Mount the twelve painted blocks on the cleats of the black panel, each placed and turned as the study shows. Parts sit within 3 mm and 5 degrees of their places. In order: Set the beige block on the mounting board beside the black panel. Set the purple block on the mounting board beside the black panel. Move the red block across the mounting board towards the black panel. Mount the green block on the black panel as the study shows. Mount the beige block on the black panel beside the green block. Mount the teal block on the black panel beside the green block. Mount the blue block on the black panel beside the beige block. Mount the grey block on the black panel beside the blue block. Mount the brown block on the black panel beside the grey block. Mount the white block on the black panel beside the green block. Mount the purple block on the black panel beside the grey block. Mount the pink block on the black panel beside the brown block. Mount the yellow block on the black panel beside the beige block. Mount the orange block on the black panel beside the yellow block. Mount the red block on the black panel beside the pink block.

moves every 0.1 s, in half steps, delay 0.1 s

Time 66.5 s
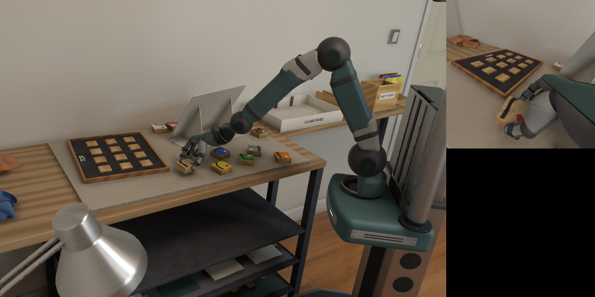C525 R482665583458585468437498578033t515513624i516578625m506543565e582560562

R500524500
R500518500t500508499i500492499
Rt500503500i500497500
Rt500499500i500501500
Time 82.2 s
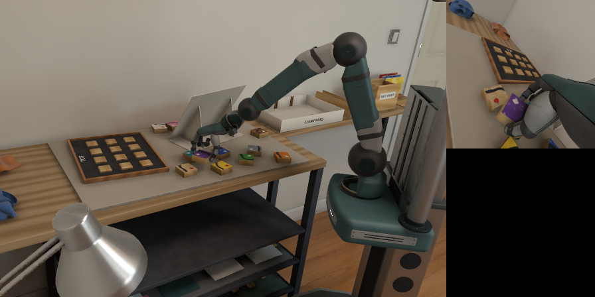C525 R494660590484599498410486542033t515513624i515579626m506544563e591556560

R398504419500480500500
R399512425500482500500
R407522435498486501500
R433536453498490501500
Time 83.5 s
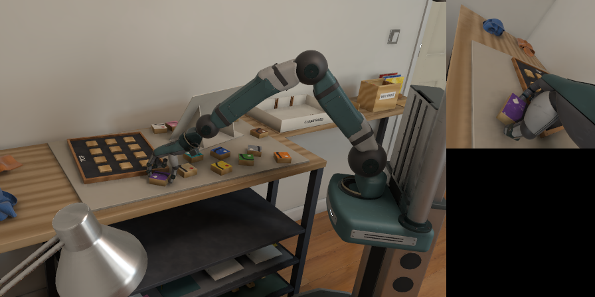C525 R460670565485599494403487522036t515512624i515582626m506544563e567569557

Rt501492500i500502500m500501507
Rm500500506
Rm500499505
hold
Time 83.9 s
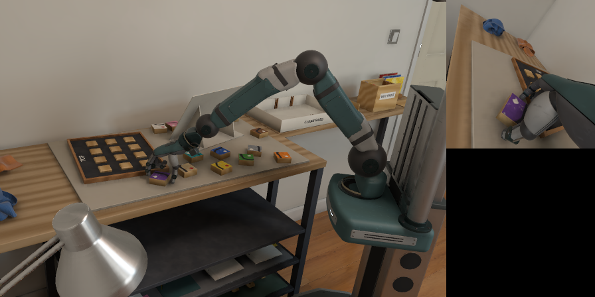C525 R460670565485599494403487522046t515505624i515588626m506544571e567569557

hold
R501490502t500498500
R504472507t500499500
R510446522500504500500t500503500
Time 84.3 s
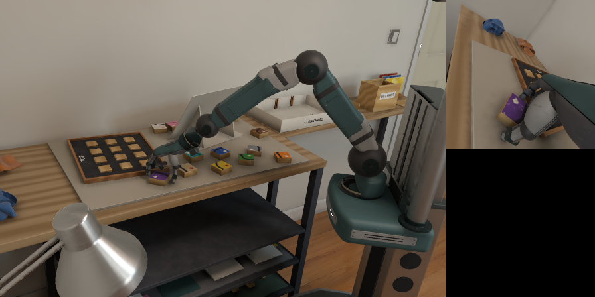C525 R460670565486599494403487522048t515502624i515587626m506543574e567569557

R516428537500506500500t500501500
R521420550499508498500t500505500i500496500m500500499
R526420559501510497500t500501500i500501500m500500501
R528420567501512497500m500500501
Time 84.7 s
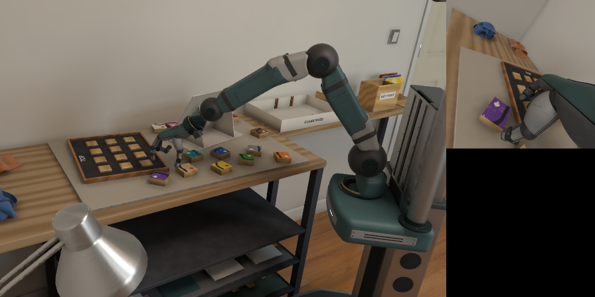C525 R463658570485599495404487525046t515504624i515587626m506543574e575563558

R530424570501514497500
R531426572500514496500
R533426576500514496500
R533430580501514497500
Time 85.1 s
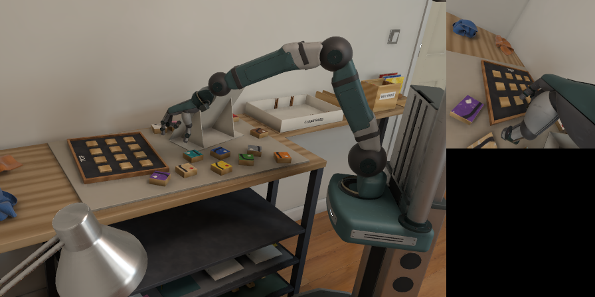C525 R470639586487599496407489535045t515505624i515588626m506543575e584558561

R534434582500516496500
R534436586498518496500
R532442592498518496500
R532448599499518494500
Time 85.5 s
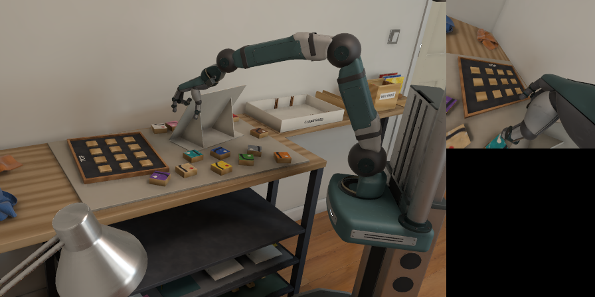C525 R477624603489599497412492546045t515505624i515588626m506543575e590556563

R533454605497520495500
R533464610495522496500
R532474612494522494500
R529484619493522492500
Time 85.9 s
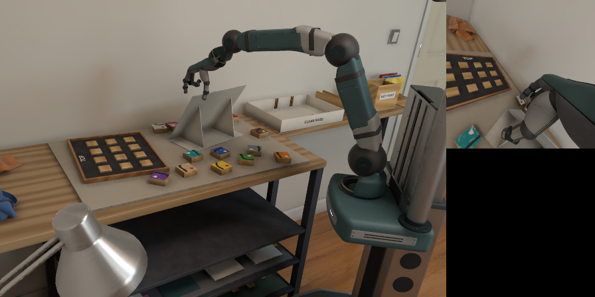C525 R484614625492600495419496559045t515505624i515588626m506543575e590558569

R528494621493524495500
R528506621493524495500
R529514619493522495500
R530524616494522497500
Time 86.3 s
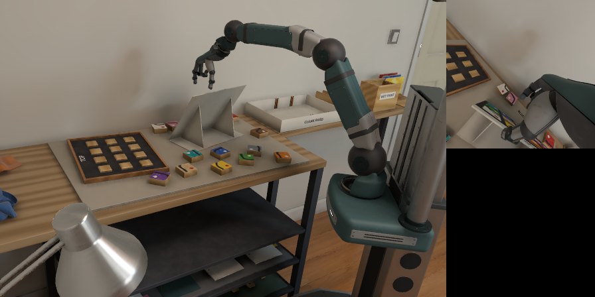C525 R489612650496599491431504572045t515505624i515588626m506543575e583565581

R534530611495522498500
R538536607497520499500
R541542603500518500500
R543548598501516502500
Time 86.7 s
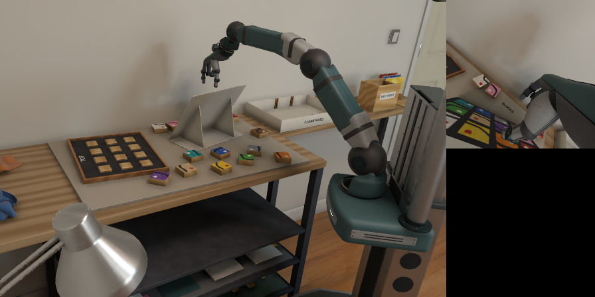C525 R496619673496599487444509582045t515505624i515588626m506543575e578576595

R545554594502516504500
R547558588504516503500
R548560583504514503500
R550564578505514504500
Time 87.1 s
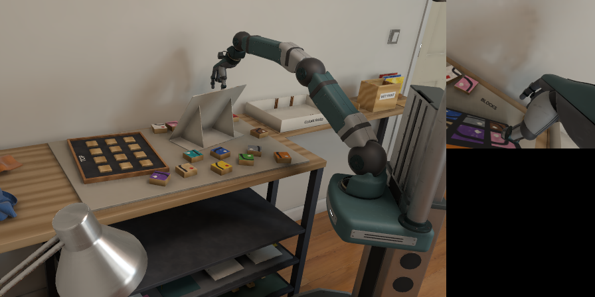C525 R505630694493599488454508588045t515505624i515588626m506543575e579585606

R548566574506512503500
R547568572506512503500
R544570572506512503500
R540570565505510502500
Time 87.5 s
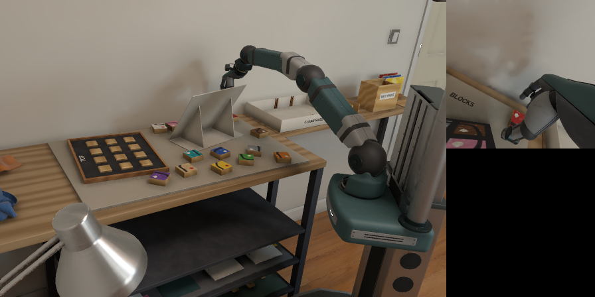C525 R515644710490599492462504593045t515505624i515588626m506543575e581593614

R534568554504508503500
R525554537504506503500
R512536518
R506516506
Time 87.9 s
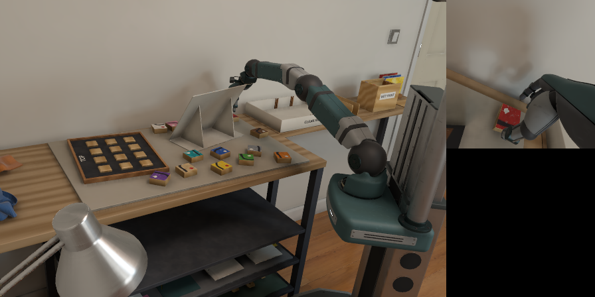C525 R522659722488599495468501595045t515505624i515588626m506543575e583602620

hold
R503500501500500500500
hold
R500502500
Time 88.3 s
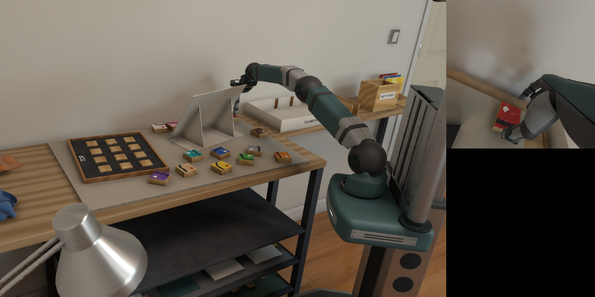C525 R522661722487599496469500595045t515505624i515588626m506543575e583603620

R500514500
R502530499500502500500
R502534499
R500532500t500505500i500496500
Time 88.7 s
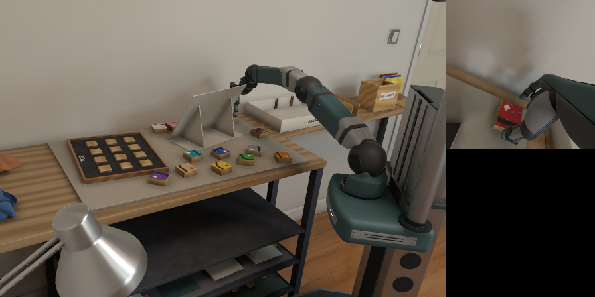C525 R523664722487599496469500595045t515505624i515588626m506543575e583604621

R500524500500500500500
R500516500
R500506500t500504500i500496500
R500502500t500504500i500496500
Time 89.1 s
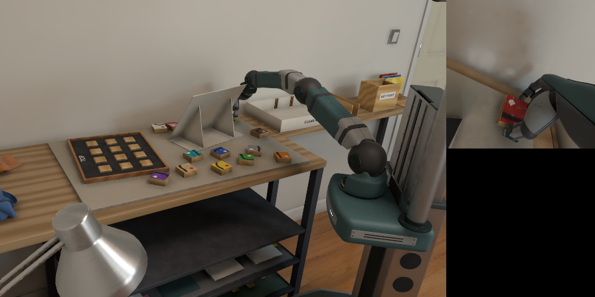C525 R523669723487599496469500595040t516509624i515585626m506543575e583605621

Ri500496500
Rt500499500i500500499
Rt500503500i500496500m500500499
Rt500507500i500493500m500500497
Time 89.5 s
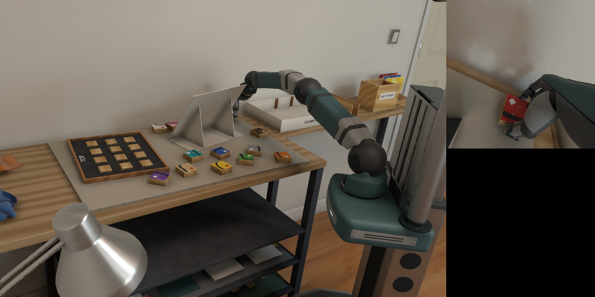C525 R523670723487599496469500595036t515511624i515582625m506543575e583605621

R500498500t500510499i500490499
R500486500i501491499m500500497
R500468500t500512499i501489499m500500497
R501444497504498500500m500500497
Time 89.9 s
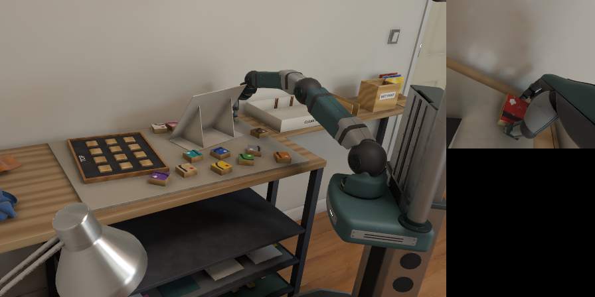C525 R523669723487599496469500595034t515513624i515580625m506543571e583605621

R501426497507496501500m500500497
R501422497510496501500m500500497
R499424498512496500500
R499426498513494502500m500500497
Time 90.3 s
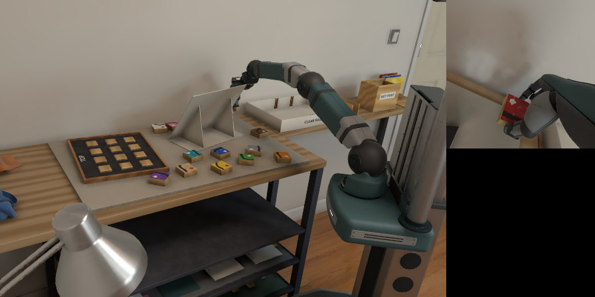C525 R523655722487599500467495594034t515513625i515580625m506543567e584598618

R501426497514494501500
R501428497514494501500
R501436497512494500500m500501498
R500454500507496501500
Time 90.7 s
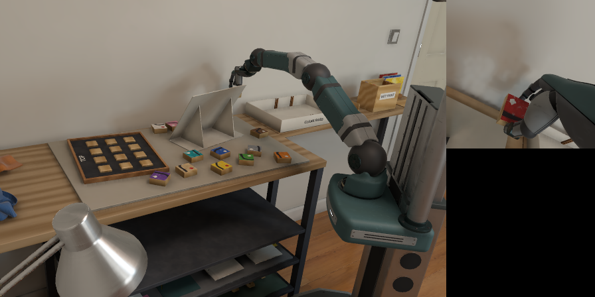C525 R523639722485598510463486592034t515513625i515580625m506543565e586589614

R500476500504498500500
R500490500
hold
hold
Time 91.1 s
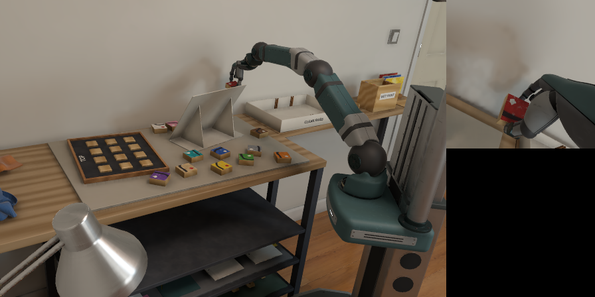C525 R523632722485598513461482590034t515513625i515580625m506544563e587587613

hold
R500498500
R500488500e500488500
R500476500e500474500
R500464500e502462499
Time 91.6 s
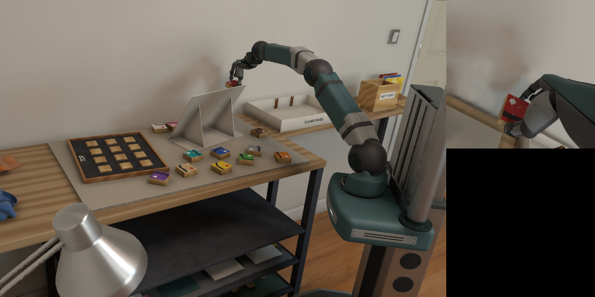C525 R523631722485598513461482590034t515513625i515580625m506544563e587586613

R500456500e500456500
R500448500e500454500
R500446500e500454500
R500448500e502454499
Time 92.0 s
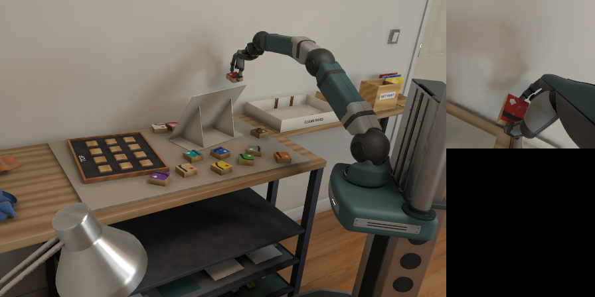C525 R523620722485598513461482590034t515513625i515580625m506544563e587577613

R500456500e502454499
R500454500e502454499
R500456500e501454497
R500454500e501454497
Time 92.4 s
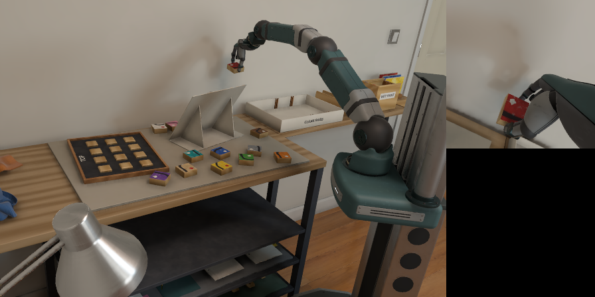C525 R523609722485598513461482590034t515513625i515580625m506544563e587567613

R500454500e501454497
R500454500e501454497
R499456498e501454497
R500456500e501454497
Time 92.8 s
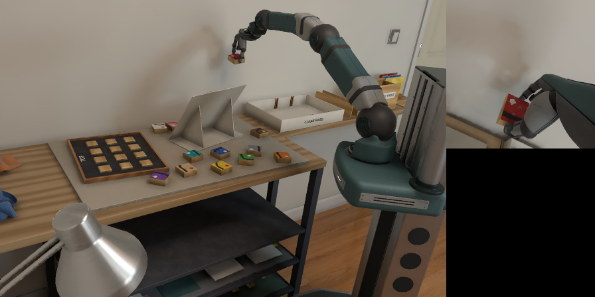C525 R523599722485598513461482590034t515513625i515580625m506544563e587557613

R500456500e502454499
R500460500e502454499
R500470500e502456499
R500482500e502474499
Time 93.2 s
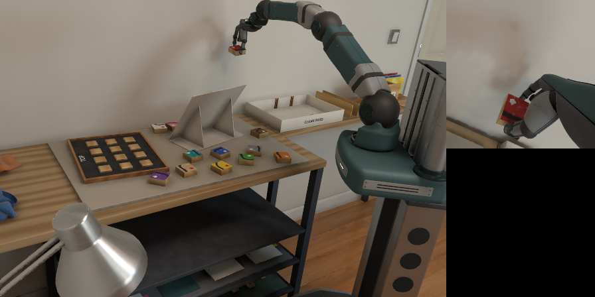C525 R523591722485598513461482590034t515513625i515580625m506544563e587547613

R500492500
hold
hold
hold
B498500502
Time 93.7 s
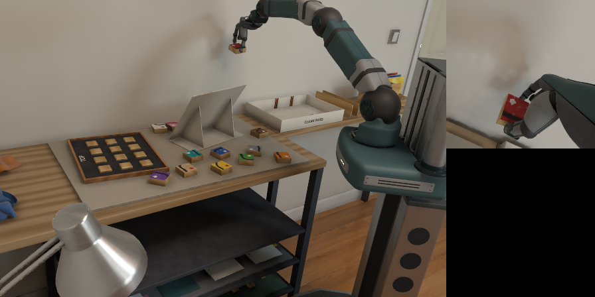C525 R523589722485598513461482590034t515513625i515580625m506544563e587544613

B491500511
B479499527
R501496497 B466499544
R503496496 B455498556
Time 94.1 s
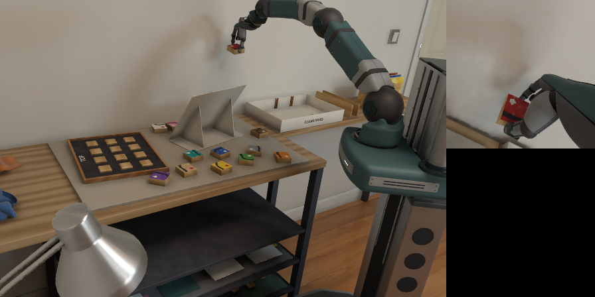C525 R520590718485598513458482589034t515513625i515580625m506544563e589544611

R502498499501500502500 B449497564
B447497569
B448497566
R500500500 B452497561
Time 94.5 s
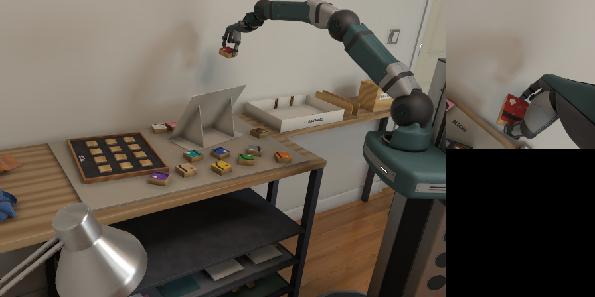C525 R512589693482598510442481580034t515513625i515580625m506544563e599544600

B460498550
B471499535
R498502501 B484499519
B499500511
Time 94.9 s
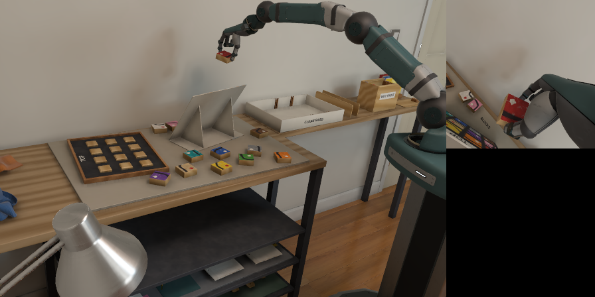C525 R509589671480598507431481570034t515513625i515580625m506544563e610544593

R498502501 B515500517
R495502498 B529500534
B541501551
R495500496 B549502563
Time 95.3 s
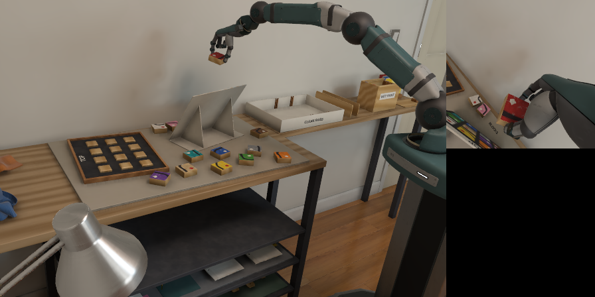C525 R502589664480598506428481567034t515513625i515580625m506544563e603544588

R498500496 B552503567
B550503564
B543502554
B532501539
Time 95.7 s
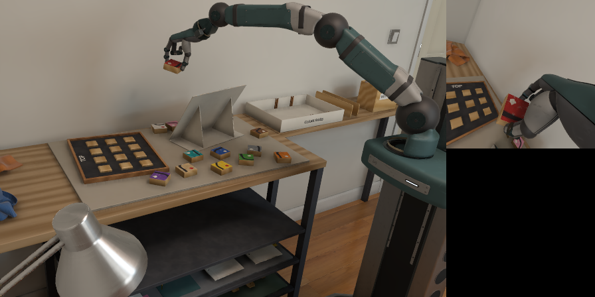C525 R464589621480598503417481552034t515513625i515580625m506544563e577544565

R505498504500500500500 B518501523
B508500505
R505496504 B509500487
R501498502 B519500472
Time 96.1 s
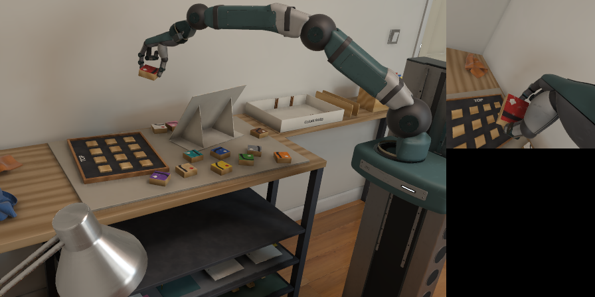C525 R447589596480598501412481544034t515513625i515580625m506544563e567544554

R495502498 B531499460
R495504498 B541498450
B548498441
R501500502 B554497434
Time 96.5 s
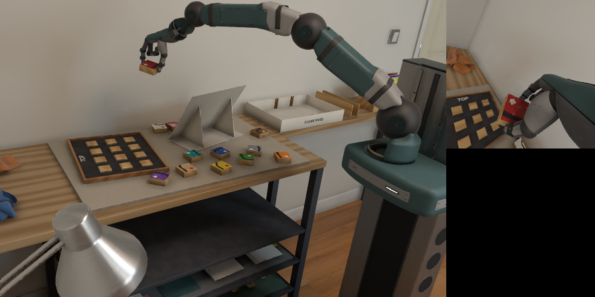C525 R445589612480598503418481553034t515513625i515580625m506544563e560544557

B558496428
B561496425
R499502503 B561496426
B559496427
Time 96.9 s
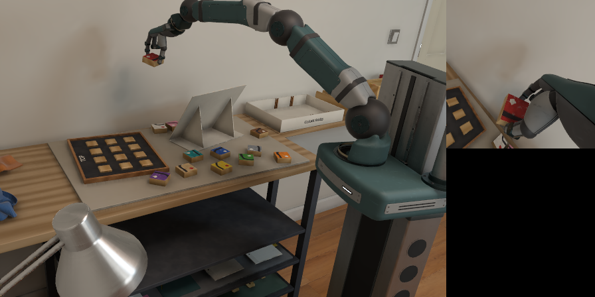C525 R444589641481598507431481570034t515513625i515580625m506544563e544544563

B555496431
B550497439
R502498499 B543498448
B535498458
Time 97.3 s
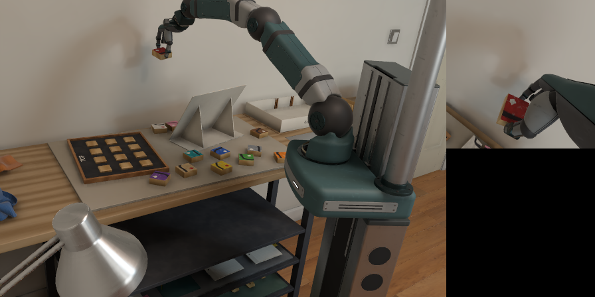C525 R448589667483598511445481582034t515513625i515580625m506544563e530544573

R502498499 B525499469
B514499483
R501498497 B505499492
R501496497 B500499485
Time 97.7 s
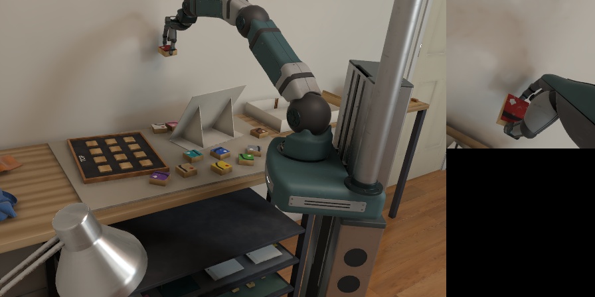C525 R451589683484598513455482587034t515513625i515580625m506544563e524544578

R503498501 B499499469
B500499450
B500499439
R500500500 B500499435
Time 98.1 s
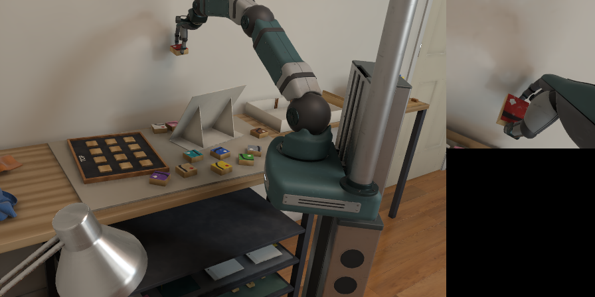C525 R466589693485598514462481591034t515513625i515580625m506544563e529544582

B500499436
B500499442
B500499454
B499499470
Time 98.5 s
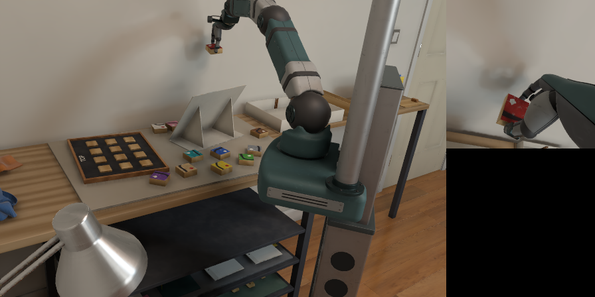C525 R501589710488598516480481596034t515513625i515580625m506544563e542544590

R499498498 B499499487
R496498497
hold
hold
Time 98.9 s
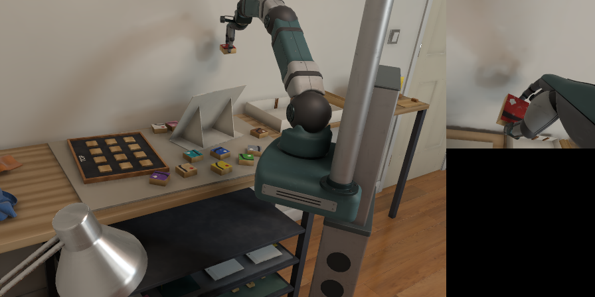C525 R512589714489598517486481597034t515513625i515580625m506544563e546544592

hold
R494500485503498501500 B500500500
R482500464505496502500
R470496434506494503500
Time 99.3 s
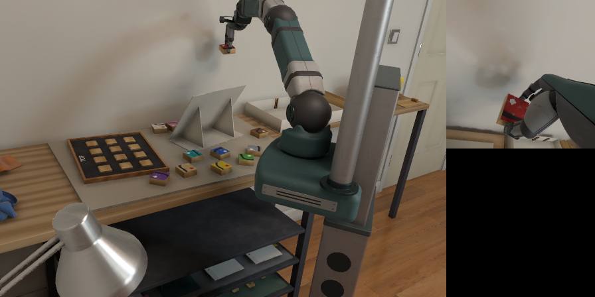C525 R511589713489598518485481597034t515513625i515580625m506544563e546542590

R460498410506492503500
R452500396506490503500
R451500390505490504500
R450500388505488504500
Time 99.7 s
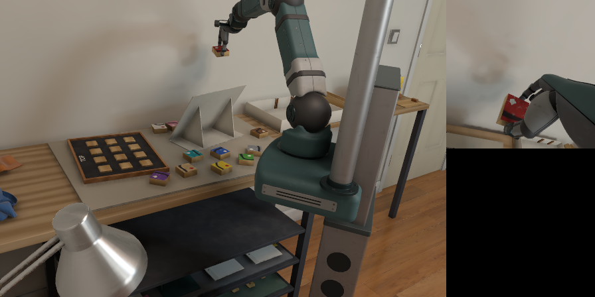C525 R503589696485596523480475595034t515513625i515580625m506544563e546527575

R448502389504486503500
R446502390502486504500
R446502390502486504500
R445500389499484503500
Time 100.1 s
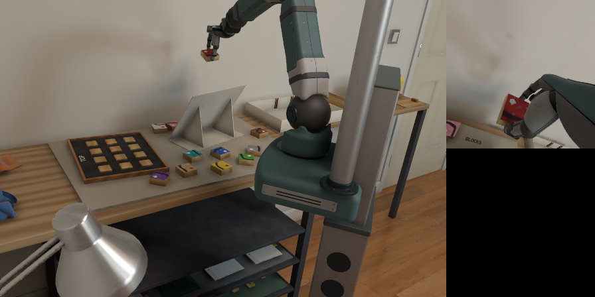C525 R492589672480595525472470591034t515513625i515580625m506544563e547516558

R445502389498484501500
R446506390498482501500
R444514391496482502500
R444534390496480500500
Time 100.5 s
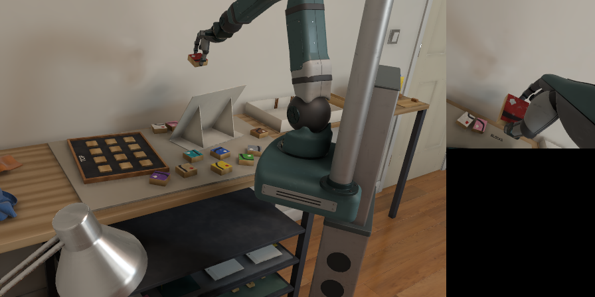C525 R483589651476594523463469588034t515513625i515580625m506544563e550511545

R444558390495480498500
R444576390495478498500
R442586391492478498500
R442588391491478496500
